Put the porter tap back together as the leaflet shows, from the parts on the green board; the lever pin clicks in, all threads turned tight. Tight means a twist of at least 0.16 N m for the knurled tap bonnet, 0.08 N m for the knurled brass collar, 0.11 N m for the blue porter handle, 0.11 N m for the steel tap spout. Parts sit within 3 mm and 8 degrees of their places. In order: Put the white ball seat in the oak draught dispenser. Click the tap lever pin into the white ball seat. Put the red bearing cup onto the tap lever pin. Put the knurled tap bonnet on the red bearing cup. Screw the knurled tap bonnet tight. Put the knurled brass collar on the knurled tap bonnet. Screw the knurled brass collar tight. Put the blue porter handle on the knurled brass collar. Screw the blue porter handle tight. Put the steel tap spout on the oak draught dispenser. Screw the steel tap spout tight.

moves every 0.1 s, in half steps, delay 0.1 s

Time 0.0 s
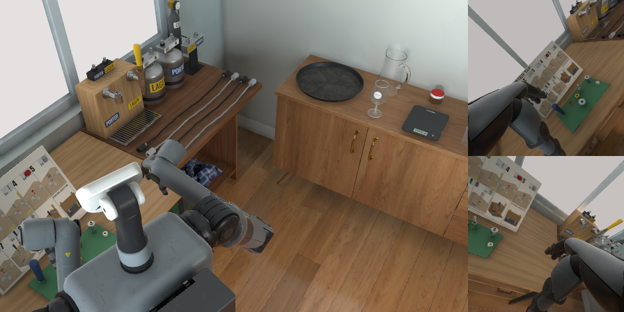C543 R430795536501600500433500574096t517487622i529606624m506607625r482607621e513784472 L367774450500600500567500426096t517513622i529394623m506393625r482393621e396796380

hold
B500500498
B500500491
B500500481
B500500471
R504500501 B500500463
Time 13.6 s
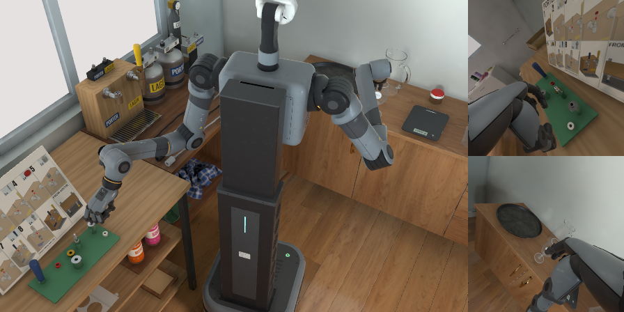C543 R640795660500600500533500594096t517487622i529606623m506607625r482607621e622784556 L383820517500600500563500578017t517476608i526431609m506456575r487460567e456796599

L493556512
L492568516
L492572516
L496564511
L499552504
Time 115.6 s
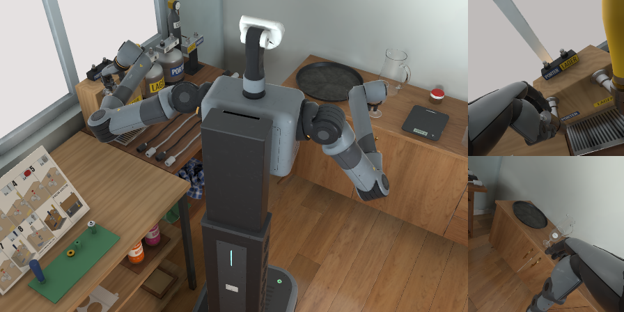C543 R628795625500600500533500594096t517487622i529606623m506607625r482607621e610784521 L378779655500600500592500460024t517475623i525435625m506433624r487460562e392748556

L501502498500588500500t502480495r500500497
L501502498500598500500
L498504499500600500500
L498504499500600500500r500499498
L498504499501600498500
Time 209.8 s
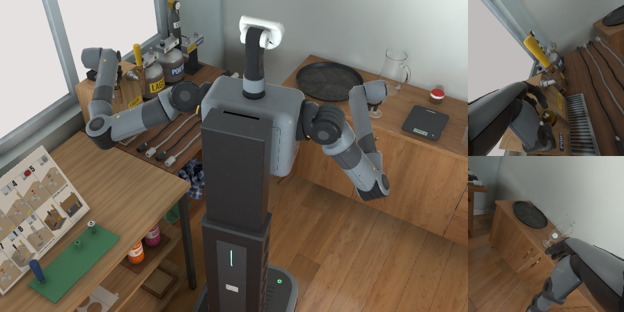C543 R628795625500600500533500594096t517487622i529606623m506607625r482607621e610784521 L377778655500600500490500401014t517475608i526433609m506457575r487460567e393747546

Lt500498500i499505500
Lt500503500i499505500
Lt501499499i500503498m500500499
Lt501497498i500502498m500500498r500500499
Lt501494499i500503499r500500498
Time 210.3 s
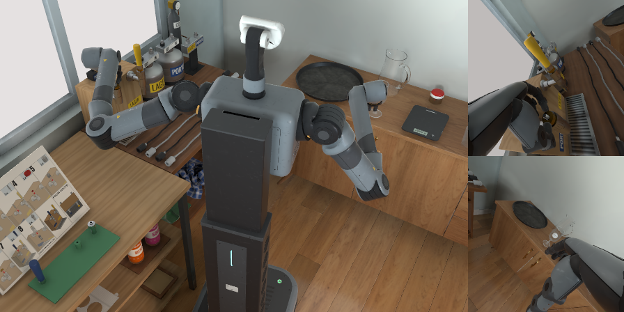C543 R628795625500600500533500594096t517487622i529606623m506607625r482607621e610784521 L377778655500600500490500401011t517474607i525438609m506457575r487460567e393747546

L500502500i500504499m500500498
L500506500i500506498m500500498r500500498
L500512500500502500500t501495498m500500498
L500520500500506500500i500507497r500500498
L499526502498512499500t501494498m500500499
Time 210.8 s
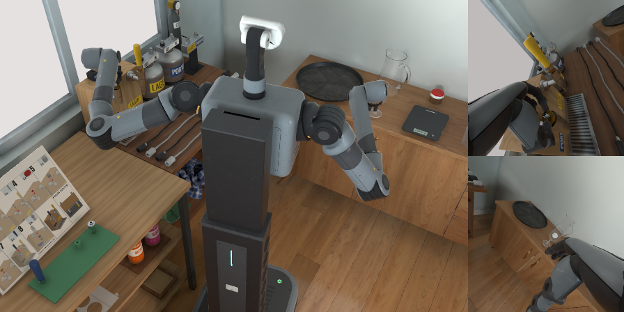C543 R628795624500600500533500594096t517487622i529606623m506607625r482607621e610784521 L377778655500600501489501401010t517473607i525437609m506456571r487460564e393747546

L499530502498518499500i499508497m500500499
L499532502498526499500t501493498i499509497r500499499
L499530502498534499500
L499522502498540499500
L501522503498544499500t500492498i499510497m500500499e493492530
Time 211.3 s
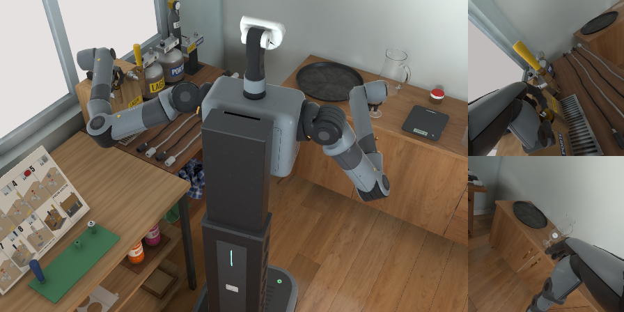C543 R628795624500600500533500594096t517487622i529606623m506607625r482607621e610784521 L377780655500600501466501406009t518472606i525437608m506456570r487459562e393748549

L499522502498548499500
L499522502497552501500t500491498i499511496m500500498r500500499
L502522501497554501500
L502522501498554499500t501490497i499512495
L499522502498552499500
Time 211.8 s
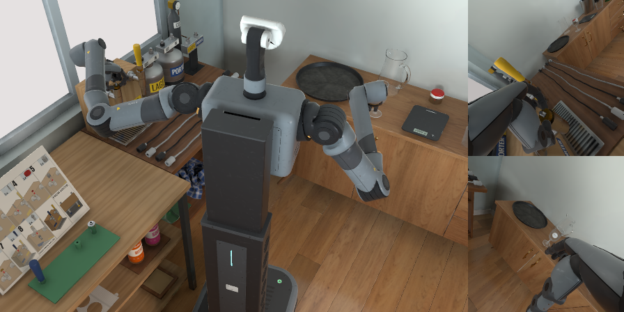C543 R628795624500600500533500594096t517487622i529606623m506607625r482607621e610784521 L378780656500600501428501431008t518472606i525437607m506456568r487459561e391745560

L499522502498548499500t501488497i499513495r500500499
L500522500498538499500
L500522500497528501500
L500522500497520501500t501487496i499514494m500499499
hold
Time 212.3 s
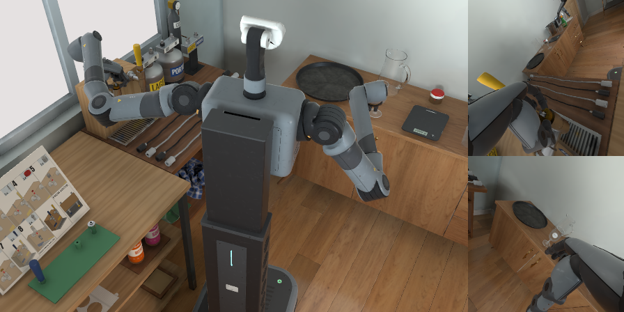C543 R628795624500600500533500594096t517487622i529606623m506607625r482607621e610784521 L378780656500600501409500460008t518472606i525437607m506456568r487459560e391743570

Lt501486496i499515494m500500499r500499499
hold
Lt501484495i499516493m500500499
L498516499t500492498i499509497
L498506499t501500500i500501500m500500501r500501501
L500502500t501501500i500499500m500500501
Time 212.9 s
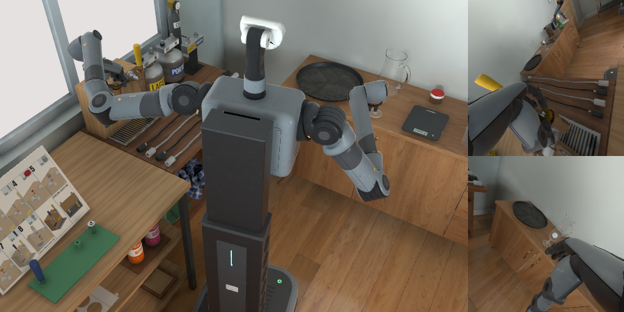C543 R628795624500600500533500594096t517487622i529606623m506607625r482607621e610784521 L378780656500600500408500462009t518472606i525437607m506456566r487458559e391742571

L500502500t501502500i500499500
L500500500500488500500t500503500i500499500
L500500500500464500500i500498500e499506463
L498498499500440500500t500502500
L497494497500422500500
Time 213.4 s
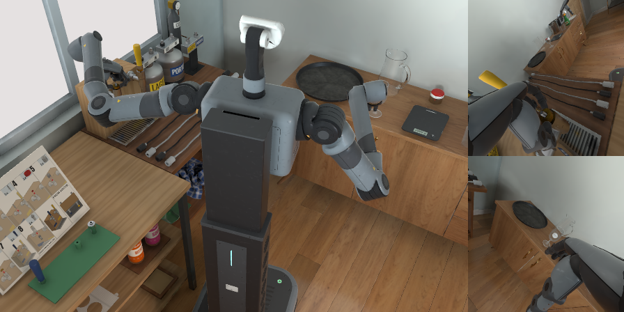C543 R628795625500600500533500594096t517487622i529606623m506607625r482607621e610784521 L378780656500600500413500451013t518475606i526435607m506456567r487459560e391743568

L497494497502412501500
L497494497502410501500i500499500m500500501r500500501e509508424
L499496497502416501500t500500501i500498501m500500504r500501503
L500498500502430501500m500500505r500501505
L500500500502452501500m500500505e510516478
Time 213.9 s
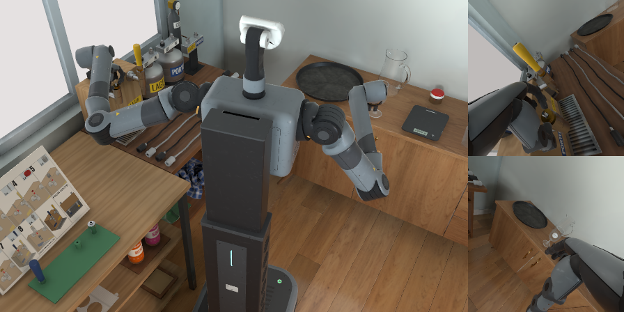C543 R628795624500600500533500594096t517487622i529606623m506607625r482607621e610784521 L377779655500600500474500403015t518476606i526433608m506456569r487459561e392746548

L500502500500478500500r500500503e508522495
Lt499500500i500499500m500500502r500500502
hold
hold
hold
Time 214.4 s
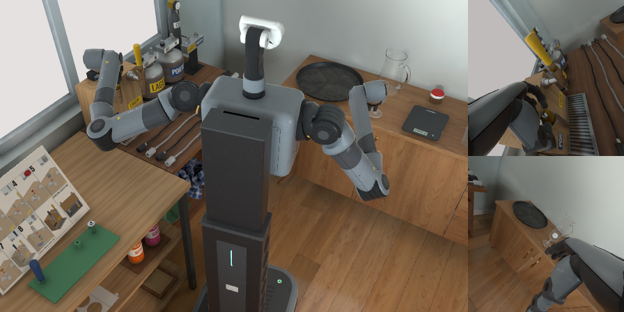C543 R628795625501600500533500594096t517487622i529606623m506607625r482607621e610784521 L377779655500600500495500400016t517476607i526431609m506456574r487460567e394749546

Lt500495500i499504500
hold
Li499504500
Lt501503500i500504500
Lt500502500i500500501
Lt501493498i499507497m500500499r500500499
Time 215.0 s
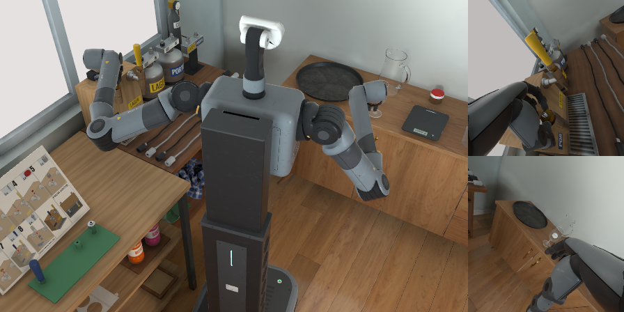C543 R628795625501600500533500594096t517487622i529606623m506607625r482607621e610784521 L377779655500600500495500400012t517475607i526436609m506456574r487460567e394749546

Lt502482494i499514492m500500497r500500497
Li499514492
Lt503483493i499516492m500500497r500500497
Lm500500497r500500497
L501502503500502500500i499516491m500500497r500500497
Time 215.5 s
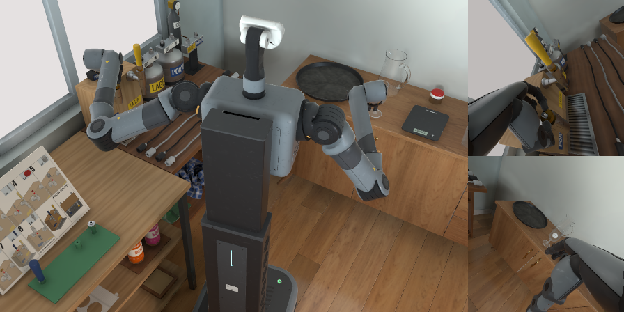C543 R628795625500600500533500594096t517487622i529606623m506607625r482607621e610784521 L377779655500600500495500400010t517472608i525437609m506456571r487460563e394749546

L502506505500504500500m500500497r500500497
L505512510500506500500t503481491i499518489m500500497r500500497
L508516514500510500500t503478490i498520488m500500497
L509520516500516500500t504476489i498521486m500500497r500499498
L511522521498524499500m500500497
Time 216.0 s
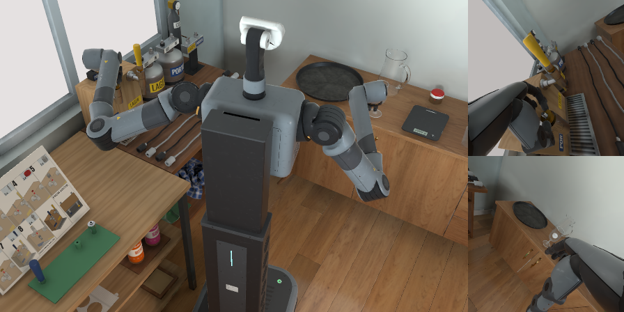C543 R627795624500600500533500595096t517487622i529606623m506607625r482607621e610784521 L377779655500600500490500401010t517473607i525437609m506456566r487460559e393748547

R500502506 L513524522498532499500m500499498r500499499
R502504507 L511526521501542498500r500499499
L512526519501548498500
R501504509 L514524520498552499500
L512520519498554499500i498518490r500499499
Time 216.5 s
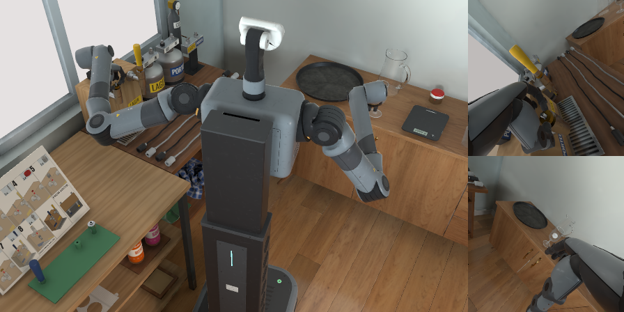C543 R627795624501600500533500595096t517487622i529606623m506607625r482607621e610784521 L378780656500600501456501410011t516474607i525439607m506455563r487458557e392748553

L513520517498556499500
L513520517498554499500
L512520519498550499500
L513520517497542501500
L513520517497534501500
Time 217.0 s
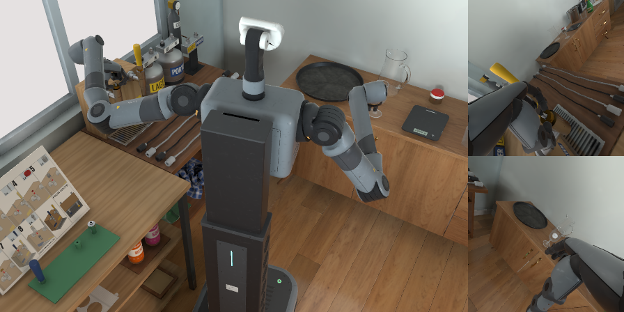C543 R627794623501600500533500595096t517487622i529606623m506607625r482607621e610784521 L378780657500600501418501443011t518474607i525439607m506455563r486457556e391745567

L510520519498524499500
hold
hold
L506516513
L502510507
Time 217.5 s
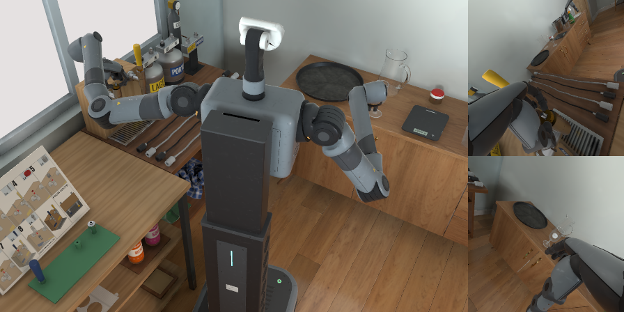C543 R627794623501600500533500595096t517487622i529606623m506607625r482607621e610784521 L378780657501600501413501451011t518474607i525439607m506455563r486457556e391744570

L499506502
L499502497
L499502497
R499500504 L498504499i498520487
R498500506 L498504499499500502500
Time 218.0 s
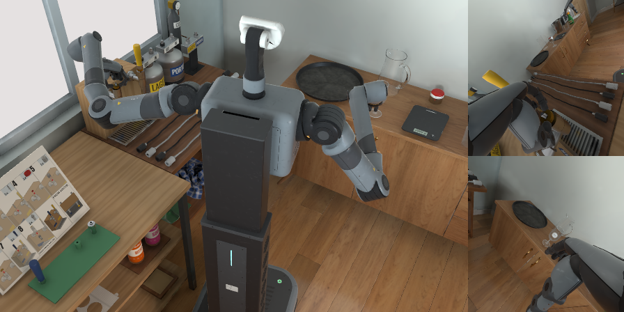C543 R628795624501600500533500594096t517487622i529606623m506607625r482607621e610784520 L378779656501600500412501452010t517473608i525438608m506455563r486457556e391745569

R498502506 L498504499
L496504499
Lt503481492i499516491
R497500501 Lt501493498i500506498
Lt500501500i500501500
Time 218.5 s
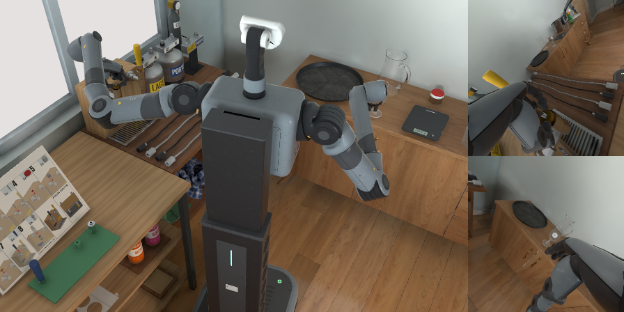C543 R628795625500600500533500594096t517487622i529606623m506607625r482607621e610784521 L378779656501600501412501452010t517473608i525438608m506455563r486457556e391745569

Lt500502500i500499500
Lt500503500i500499500
R500500500 L500504500t500503500i500498500
Lt500506500i500493500m500500502r500501502
R503500497 L502500501t501507500i501490500m500501505r500501505
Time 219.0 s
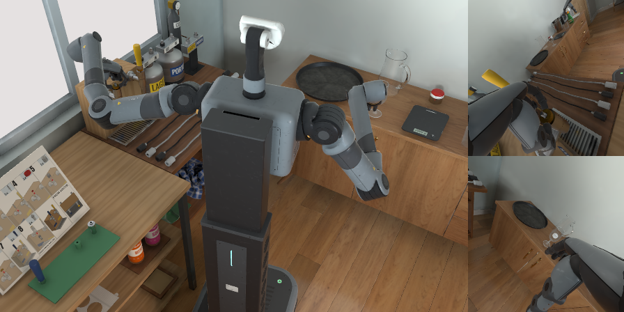C543 R627795625500600500533500594096t517487622i529606623m506607625r482607621e610784521 L378780656500600500412500452015t516477608i526435609m506455563r486457556e391745568

Lt501503499m500500506r500501505
L502492501i500497500m500500506r500501505
R500500500 L500484500t500499500m500500506r500501505
L500472500r500501505
L500462500m500501503e495480502
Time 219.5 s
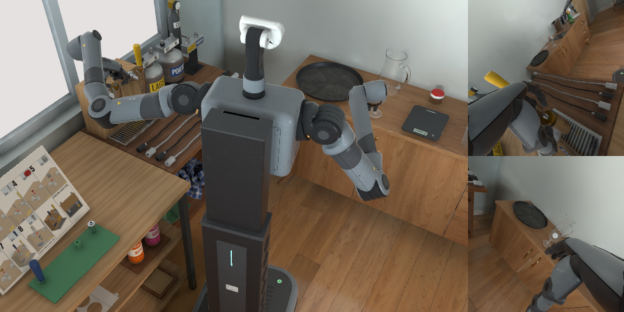C543 R628795625500600500533500594096t517487622i529606623m506607625r482607621e610784521 L378777656500600500412500452023t517481607i526427609m506456573r487459564e391744568

L500452500
L500448500
L500458500
L500474500
L500488500
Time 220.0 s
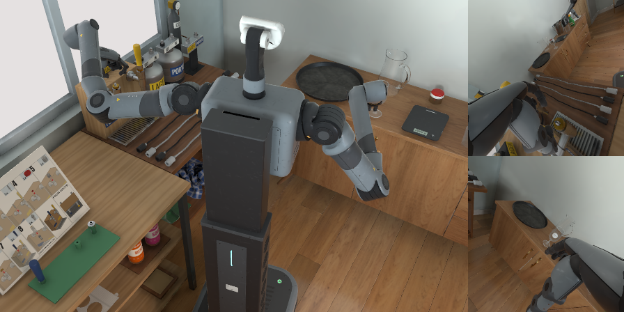C543 R628795625500600500533500594096t517487622i529606623m506607625r482607621e610784521 L378765656500600500412500452023t517481608i526427609m506456575r487460566e390740570

hold
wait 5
Lt500500501i500499502m500500501
Lt500505508i500492510m500499512
Lt500516514i501480515m500485534
Lt500527513i502474512m500462545
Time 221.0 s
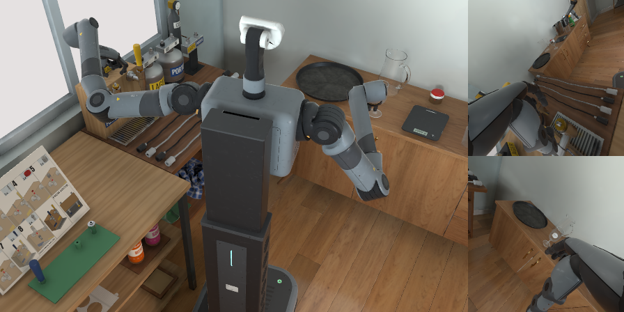C543 R628795625501600500533500594096t517487622i529606623m506607625r482607621e610784521 L378765656500600500412500452029t517484613i527421617m506457583r487460566e390739570

Lt500524506i502481504m500443534
Lm500458516
Lt500507498i500496498m500474501
Lm500489499
hold
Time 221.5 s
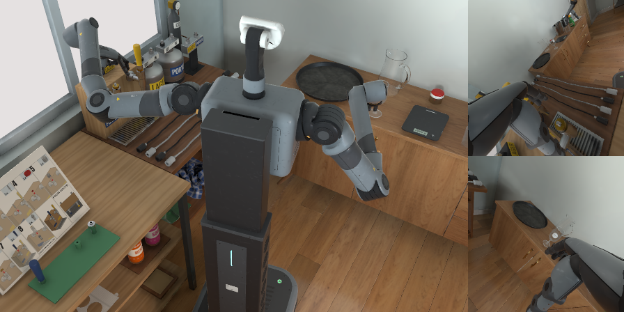C543 R628795625500600500533500594096t517487622i529606623m506607625r482607621e610784521 L378765656500600500412500452096t517512622i529399625m506397625r487460566e390739570

Lm500497500
hold
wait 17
L495490492500494500500t500489502i500502500m500504500
L486476480500488500500t500483502i499508500m500510500
L472456460500476500500t500484501i499509499m500511499
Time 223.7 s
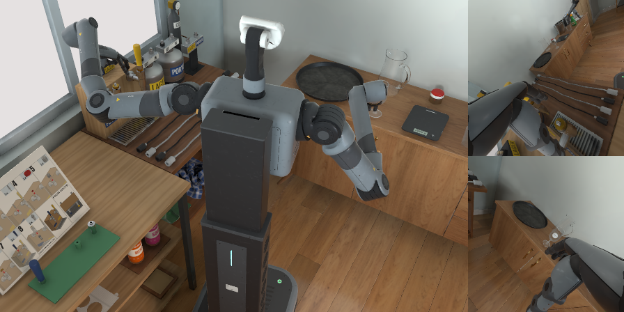C543 R628795625500600500533500594096t517487622i529606623m506607625r482607621e610784521 L377763655500600500414500449092t517507623i528401626m506395625r487460566e390739569

L459440442500464500500t500488500i499507499m500511500
L452438421500454500500t500488500i499507499m500512500e501504434
L449442407500448500500i499511500m500512500
L449454396498444499500t500492500i499511500m500512500
L451470388498444499500i499506500m500511500
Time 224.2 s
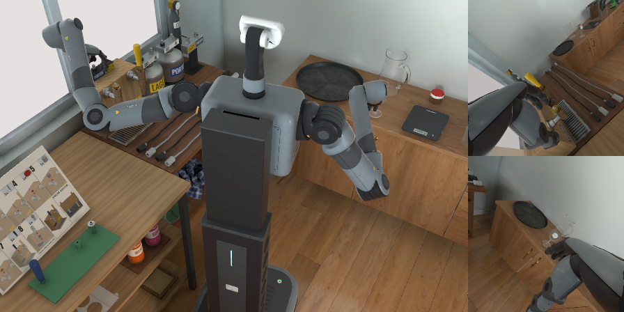C543 R628795625500600500533500594096t517487622i529606623m506607625r482607621e610784521 L365748635500600501441501419055t517487624i527417625m506415624r487460566e390741554

L455492384497444501500i500505500m500505500
L461508381497444501500t500501500i500501500m500500499e541532406
L465522381498444499500t500494499i500505499m500502499r500500499
L469530382500444500500t500499500i500502500m500502500r500500501
L470538385500444500500t500494499i500503500m500503500r500500499
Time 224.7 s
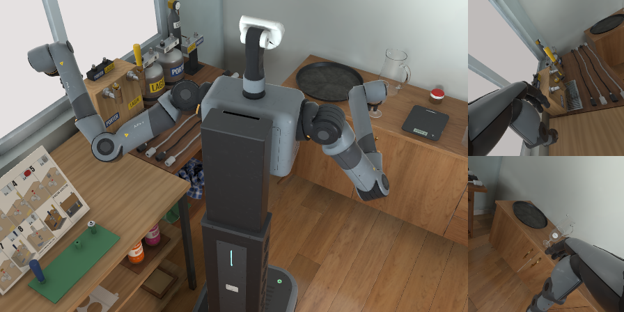C543 R628795625500600500533500594096t517487622i529606623m506607625r482607621e610784521 L354749602500600500491500400042t517482623i526424624m506423624r487460566e400750530

L469544386498444499500t500501500i500500501m500501500r500500501
L469546386498442499500t500502500m500500501
L471546387498440499500i500499500e566544465
L471546387500438500500e561552484
L473548388500438500500e561542486
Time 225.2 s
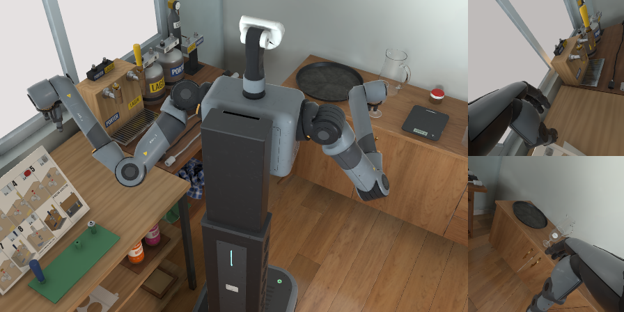C543 R628795625500600500533500594096t517487622i529606623m506607625r482607621e610784521 L345761570500600501546500411042t517482623i526424625m506424625r487460567e418761514

L474546386498436499500e555536490
L474542384498434499500e544542508
L477538383498434499500e538534507
L479534382497434501500e533522502
L482530381497434501500e522526515
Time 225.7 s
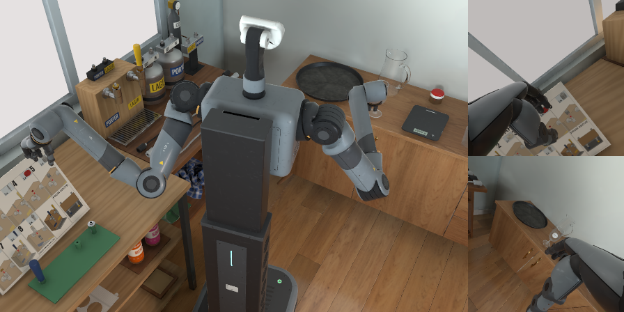C543 R628795625500600500533500594096t517487622i529606623m506607625r482607621e610784521 L339772538500600501589500455042t517483623i526424625m506424625r487460567e432772514

L487530378498434499500e515522516
L490536381498436499500e517514506
L494544383497440501500
L497554386498446499500
L499562391498450499500
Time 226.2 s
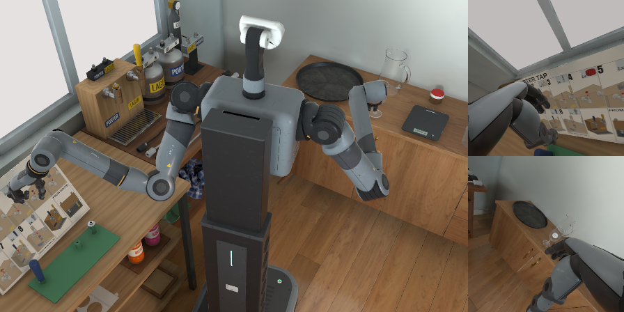C543 R628795625500600500533500594096t517487622i529606623m506607625r482607621e610784521 L336782505500600501599500514042t517483623i526424625m506424625r487460567e438776515

L502570396497452501500
L502576403497456501500
L502576413500462500500
L501570428500468500500
L501552451497478501500
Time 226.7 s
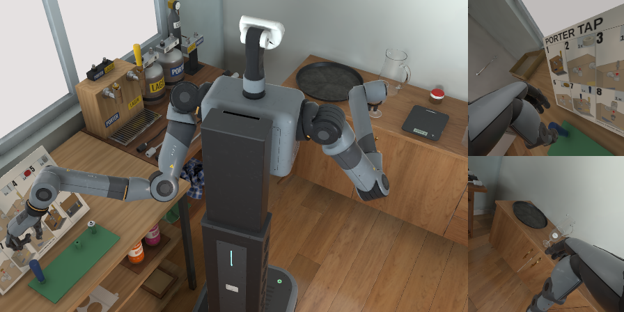C543 R628795625500600500533500594096t517487622i529606623m506607625r482607621e610784521 L337801477500600501585499553042t517483623i526424625m506424625r487460567e441778516

L500532472497486501500
L499516491
hold
hold
L500500500
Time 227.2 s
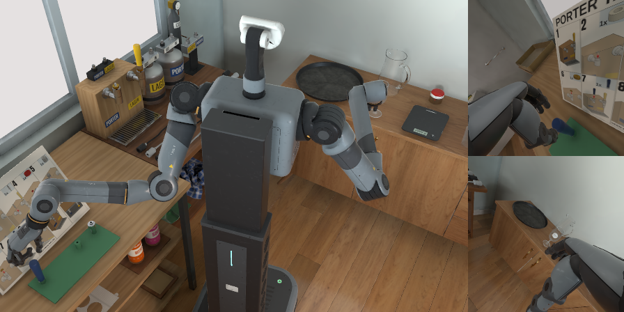C543 R628795625500600500533500594096t517487622i529606623m506607625r482607621e610784521 L337807472500600500580500560042t517483623i526424625m506424625r487460567e440778517

hold
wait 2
L497510501
L497522501
L500538500
L500546500
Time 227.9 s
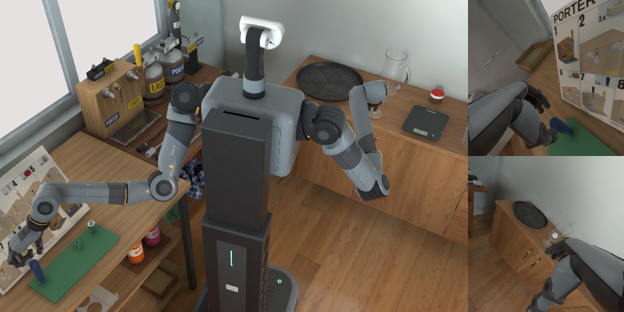C543 R628795625500600500533500594096t517487622i529606623m506607625r482607621e610784521 L337810472500600500580500560042t517483623i526424625m506424625r487460567e440779517

L499540502
L499526502
L500512500
hold
hold
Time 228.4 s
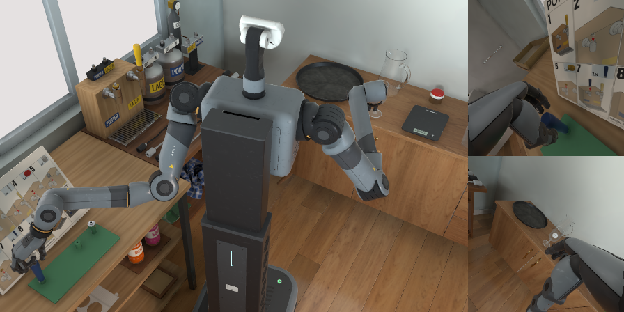C543 R628795625500600500533500594096t517487622i529606623m506607625r482607621e610784521 L337818472500600500580500560042t517483623i526424625m506424625r487460567e440780519

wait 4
Lt500495501i499505500m500506500
hold
Lt500495500i499506500m500506500
Lt500494500i499506500m500506500
Li499506500m500506500
Lt500495500i499506500m500506500
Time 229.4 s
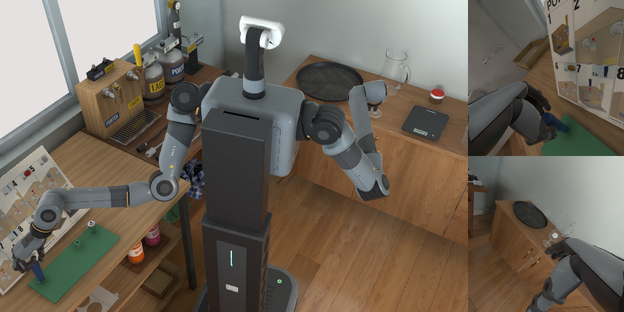C543 R628795625500600500533500594096t517487622i529606623m506607625r482607621e610784521 L337818472500600500580500560029t517477624i526431625m506431625r487460567e440780519

Lt500498500i499506500m500506500
Lt500500499i499506499m500501499
Lt500493498i500503499m500504498r500500499
Lt502481495i500505498m500507497r500500497
Lt503473492i499509497m500511496
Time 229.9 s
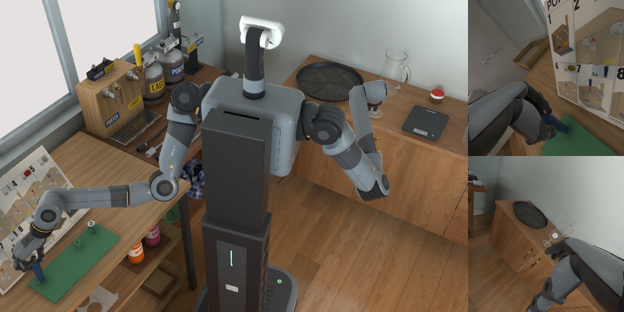C543 R628795625500600500533500594096t517487622i529606623m506607625r482607621e610784521 L337818472500600500580500560022t517476624i525438625m506436625r487460567e440780519

Lt502480494i499508497m500509496r500500497
L500496500i499509497m500510496r500500497
L500488500t502482495r500500497
L500480500r500500497
L501474498
